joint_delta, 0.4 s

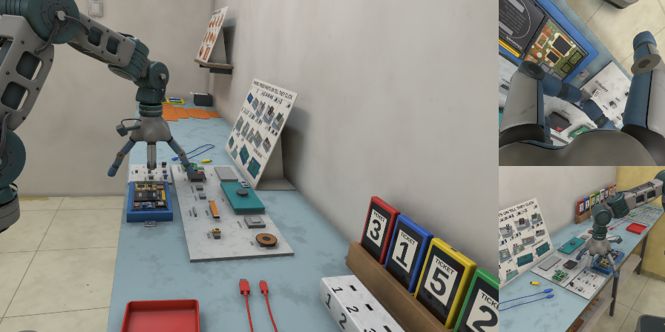R joints 54 -79 22 97 3 60 -46, 533 28 43, 4 -2 -100, 38 93 0, 9, tips 0 -14 128, 104 0 153, 0 15 128, -104 0 152. Torso joints 430. Camera 178 -834 389, 60 74 -31, 80 -60 11

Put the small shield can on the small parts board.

R395530570427526495567497t500501499i511500493m500499499r489500493
